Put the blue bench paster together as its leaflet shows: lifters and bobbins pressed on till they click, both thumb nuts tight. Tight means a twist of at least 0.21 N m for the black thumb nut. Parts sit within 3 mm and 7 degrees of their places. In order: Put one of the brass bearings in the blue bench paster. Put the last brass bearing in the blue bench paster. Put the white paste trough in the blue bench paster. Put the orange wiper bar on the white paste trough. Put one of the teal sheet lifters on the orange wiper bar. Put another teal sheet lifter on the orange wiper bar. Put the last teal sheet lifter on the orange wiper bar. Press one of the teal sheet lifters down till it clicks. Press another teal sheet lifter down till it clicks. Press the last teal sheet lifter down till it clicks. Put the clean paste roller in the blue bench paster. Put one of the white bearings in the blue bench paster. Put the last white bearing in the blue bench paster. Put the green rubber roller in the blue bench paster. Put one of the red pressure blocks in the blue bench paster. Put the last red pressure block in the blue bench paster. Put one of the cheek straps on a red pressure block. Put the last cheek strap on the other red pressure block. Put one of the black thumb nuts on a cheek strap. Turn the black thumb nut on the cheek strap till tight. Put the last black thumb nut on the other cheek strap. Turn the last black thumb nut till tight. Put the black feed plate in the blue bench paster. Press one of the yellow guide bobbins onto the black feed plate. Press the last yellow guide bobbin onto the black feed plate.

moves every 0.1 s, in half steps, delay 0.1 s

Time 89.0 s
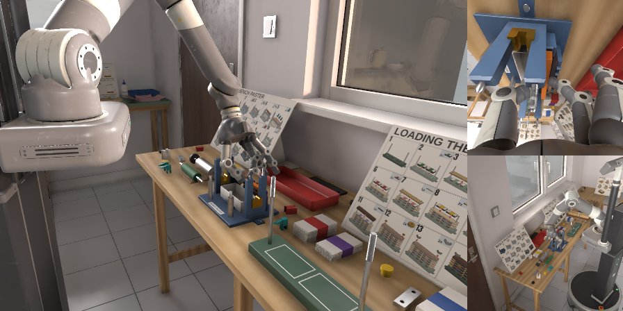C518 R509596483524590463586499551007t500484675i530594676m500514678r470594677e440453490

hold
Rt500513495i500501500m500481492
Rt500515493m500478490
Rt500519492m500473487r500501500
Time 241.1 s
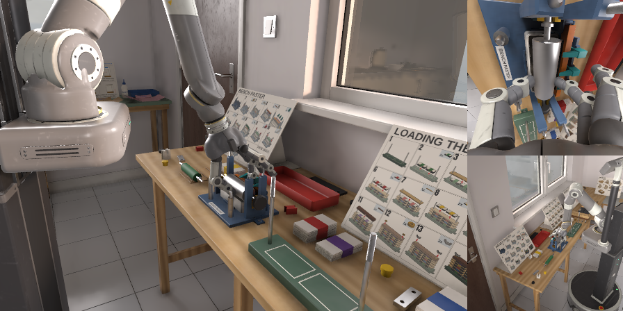C518 R505598470535593504582467546035t500469675i530595677m500527677r470595676e447440475

hold
R500500500t500518494m500475491
Rt500506499m500491498
Rt500499500m500501500
Rt500498500m500502500
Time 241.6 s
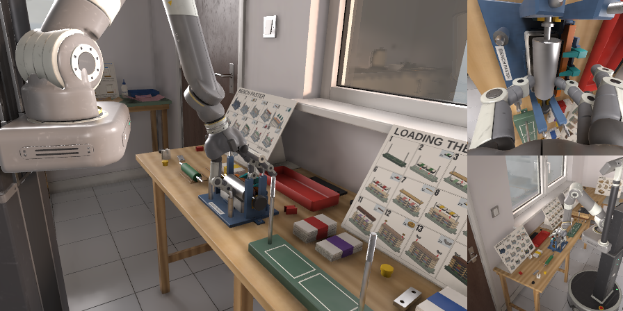C518 R505598470535593504582467546036t500469675i530595677m500528677r470595676e447440475

Rt500496500m500504500
R500496500t500496500m500505500
R500482500t500496500
R500464500t500498500
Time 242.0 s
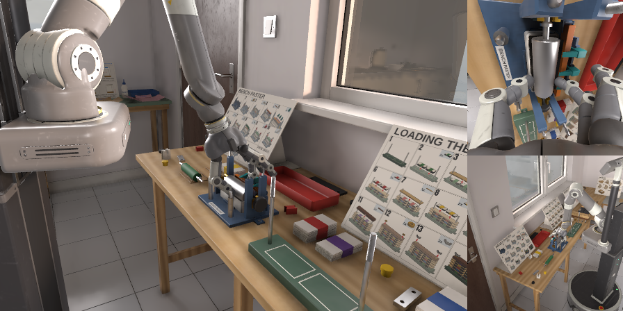C518 R505597470535593504582467546041t500466675i530595677m500530677r470595676e447440475

R500444498i500514493m500503500r500513493
R502434502500496500500t500499500i500519490r500517491
R503450521498484502500i500517490r500517490
R507474543493472505500t500504501i500519485m500497501r500520486
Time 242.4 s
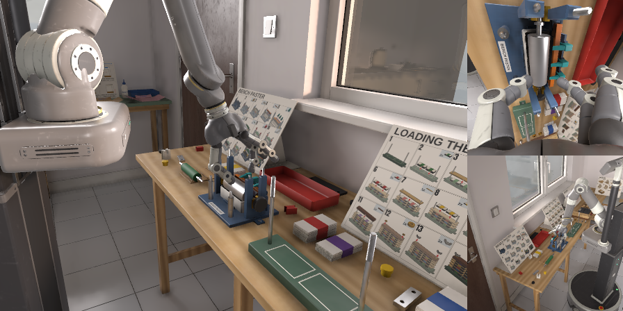C518 R505586470536593505582466547047t500464676i530606671m500534677r470605671e442430463

R511488560492460506500
R511494568492452506500t500505500
R513494571492448506500t500505500m500495500e552506469
R512498574492446506500t500504499i500501500m500494499e556512471
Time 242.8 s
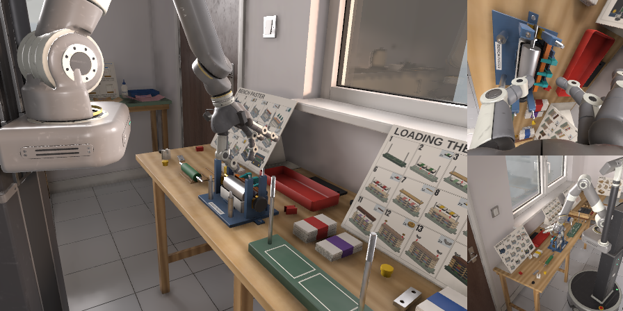C518 R507582484529595510562473574041t500467676i530624657m500531678r470624658e451428453

R512500583492444506500t500503500i500501500m500497500e566518470
R513500579492444506500t500506499i500498502m500492498r500499500e569524475
R512498576492444506500t500512497i500494505m500483495r500496504e566528482
R510500576492444506500t500499500i500500499m500501500r500501499e561534491
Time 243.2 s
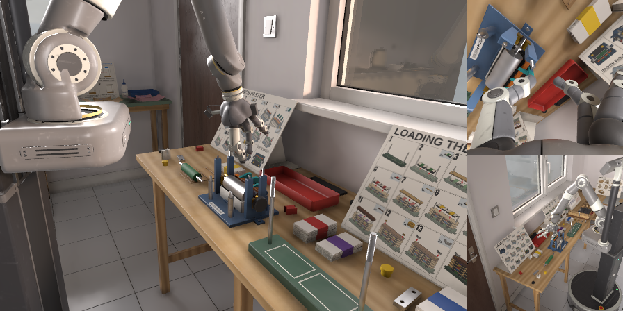C518 R510582500521597513531481593032t500471676i530625657m500526678r470624658e461431449

R508500576492446506500t500497501i500505496m500506502
R504500573491446504500i500505496
R501500570491444502500i500505496
R497500567492444500500i500502498
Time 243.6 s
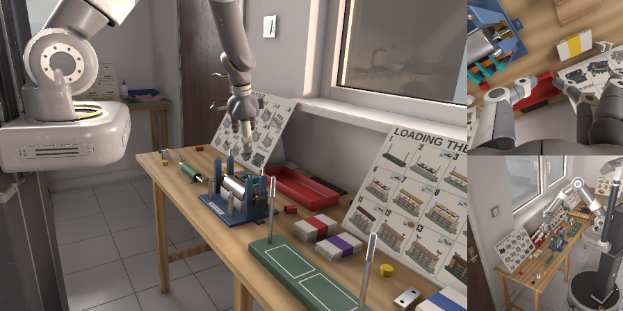C518 R511581516511599512490489599030t500472676i530623659m500526678r470624657e473439449

R496500563492444500500
R493500560492444498500i500502498
R491500559493444496500i500503497
R487500557493444496500
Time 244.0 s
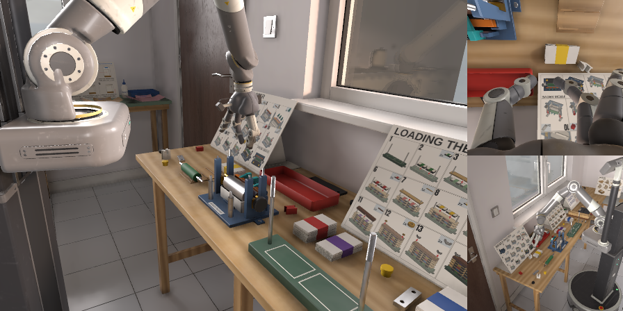C518 R510581531506599509448496585032t500471676i530622659m500527678r470625657e480448455

R484500554493446494500
R480500551494446492500
R479500549492444492500
R479500547492444492500
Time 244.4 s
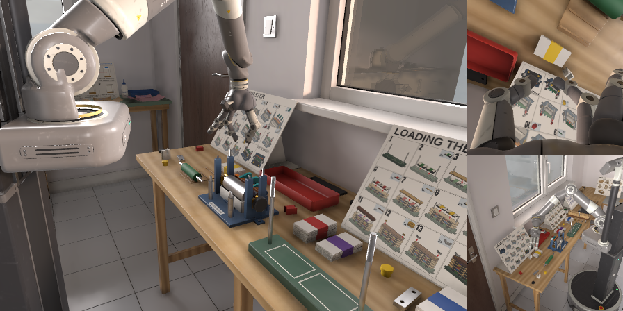C518 R506582543507600506417503556032t500471676i530622659m500527678r470625657e481454462

R478504544494446492500
R478504544494446490500
R479508540494450492500
R480510536495456493500
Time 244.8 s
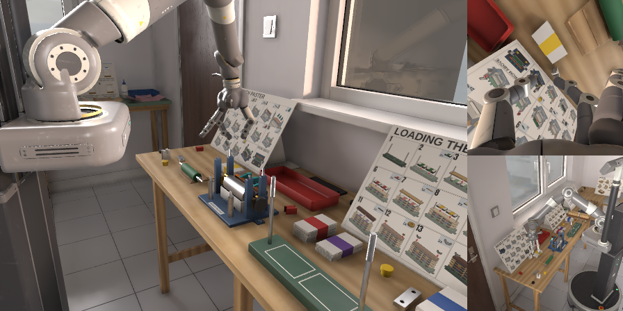C518 R501582554512599503401511510032t500471676i530622659m500527678r470625657e478460471

R482518533495460493500
R486524528495466495500
R490540518497478497500
R496550507500490498500
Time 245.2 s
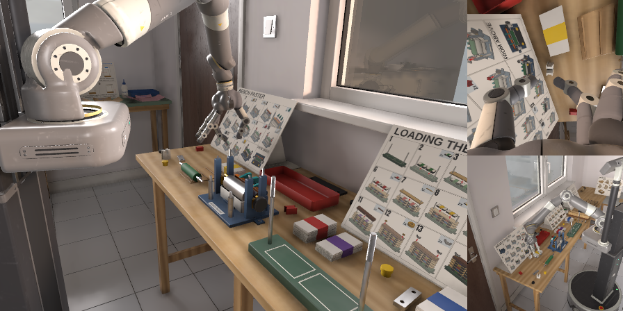C518 R498587561515599503403515481032t500471676i530622659m500527678r470625657e477466477

R500542502
R502526500
R500514500
hold
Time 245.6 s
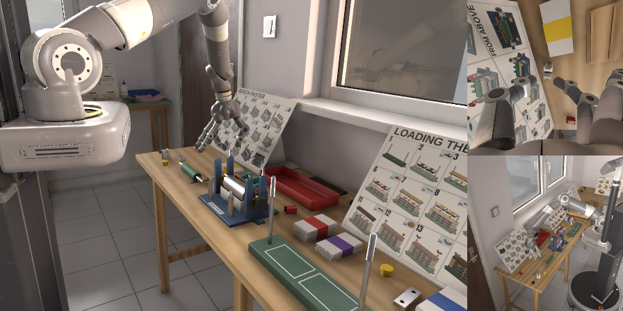C518 R497595562515599503404516478032t500471676i530622659m500527678r470625657e478470479

hold
hold
R500500498
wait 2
R500512500
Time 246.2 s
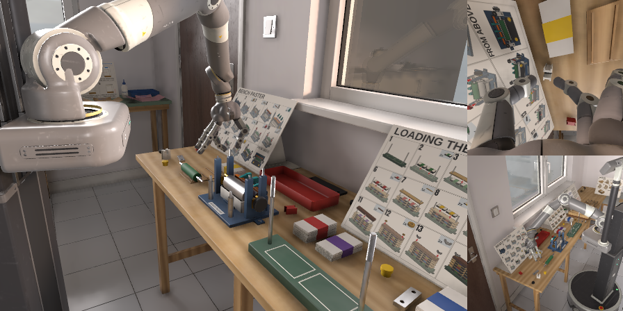C518 R497596561515599504404516478032t500471676i530622659m500527678r470625657e478469479

R500528500
R500536500
R500534500500498500500
R498528500
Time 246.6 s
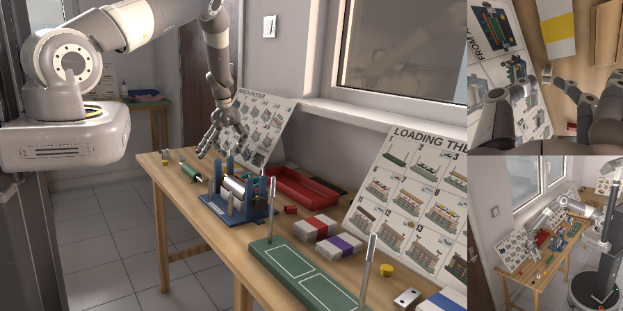C518 R497603562515599504404516478032t500471676i530622659m500527678r470625657e478474481

R498520500t500505500i500502498m500496500
R500508500t500512500m500488500
Rt500512500m500488500
Rt500502499m500497499
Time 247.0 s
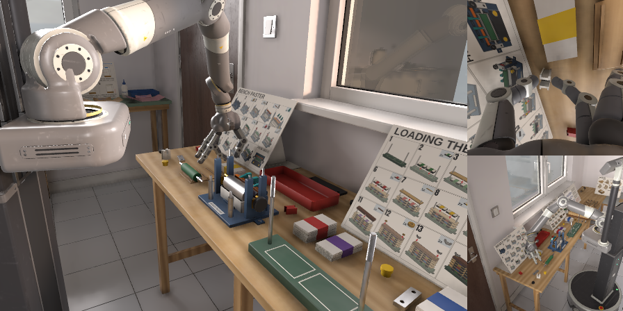C518 R497605562515599504404516478020t500477676i530621660m500521678r470625657e478475482

R500500500t500508497i500501499m500489495r500496503
Rt500514494i500498502m500478490r500493506
R500498500t500519492i500494505m500472487r500493506
R500490500i500492506r500492506
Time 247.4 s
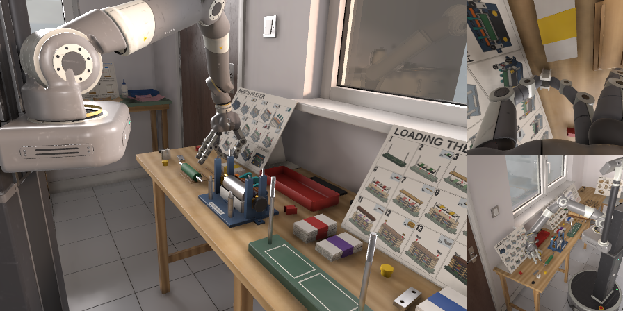C518 R497605562515599504404516478011t500482675i530619662m500516677r470620661e478476482

R500482500i500492506m500474488r500492506
R500474500i500493505r500492506
R500470498i500493504r500492505
R500476498i500494504r500492505
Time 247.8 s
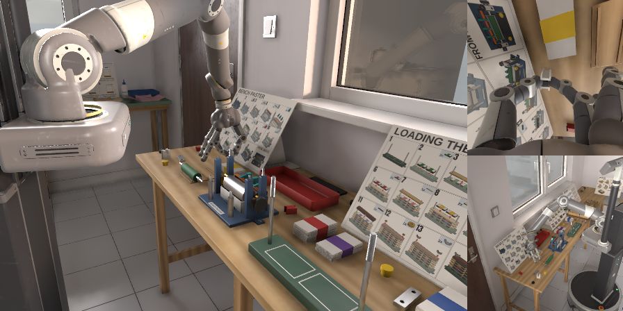C518 R497601562515599504404516478010t500483675i530611668m500516677r470611668e478473481

R500484500i500495503r500492505
R500492500i500494503r500492505
R500496500i500496502
Ri500496502r500497502
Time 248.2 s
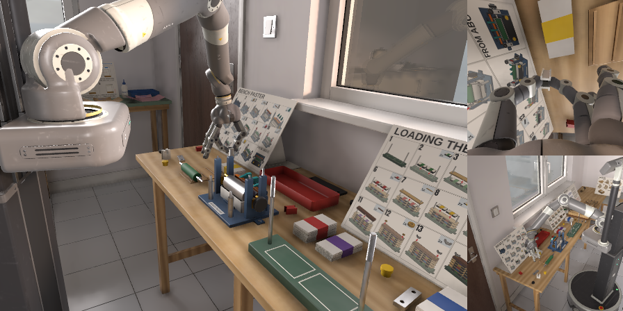C518 R497598561515599504404516478010t500483675i530602673m500516677r470600674e478471480

Ri500496502r500499500
hold
hold
R499488485500508502500i500497501r500498501
